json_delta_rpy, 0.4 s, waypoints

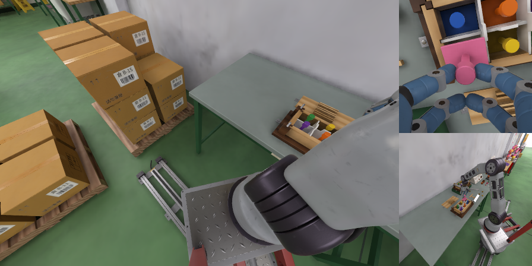R 439 -471 157, 0 -2 -100, 92 39 -1, 16, tips 19 -16 146, 18 17 146, -18 7 142, -18 -7 143. Base. Camera 292 175 519, 54 -12 -83, -21 -98 0

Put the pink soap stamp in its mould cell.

{"arm": {"position": {"x": -0.1, "y": -0.8, "z": -5.0}, "rotation": {"roll": 0.4, "pitch": -0.1, "yaw": 0.0}, "grip": 0.01, "thumb": {"thumb_x": 0.0, "thumb_y": 8.1, "thumb_z": -3.1}, "index": {"index_x": 0.0, "index_y": -12.6, "index_z": -4.3}, "middle": {"middle_x": 0.0, "middle_y": -1.6, "middle_z": -0.9}, "ring": {"ring_x": 0.0, "ring_y": 2.1, "ring_z": -0.9}}}
